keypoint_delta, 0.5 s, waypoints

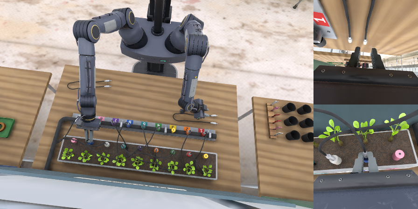R -309 1015 174, -8 69 -72, -99 -1 11, 10. L 360 1093 359, 71 70 1, -1 0 100, 27. Base. Camera 1957, 4 94 35, 100 -5 0

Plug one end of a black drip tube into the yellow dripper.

R501522501491508509511508507 L500500500 B500500500
